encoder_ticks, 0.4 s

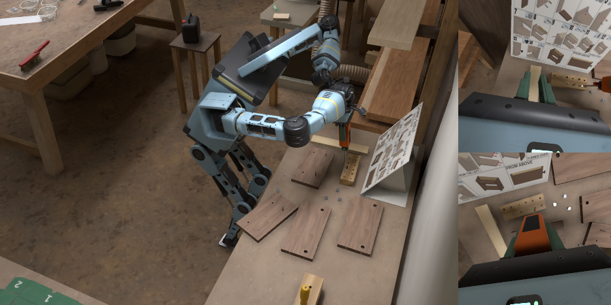R joints 127 11 -90 87 87 -98 -105, 532 -28 1005, 18 -15 -97, -1 -99 15, 42. L joints 144 43 -118 135 50 -73 -78, 504 172 993, 71 0 -70, 1 -100 0, 18. Torso joints 401. Base. Camera 771 -1571 2312, -34 65 -68, 90 42 -5
3489,2177,1028,3043,3036,930,856,42,3691,2533,703,3582,2622,1212,1161,18,401,0,0,2048

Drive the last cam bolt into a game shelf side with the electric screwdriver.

3483,2180,1026,3045,3030,934,856,32,3691,2533,703,3582,2622,1212,1161,18,401,0,0,2048
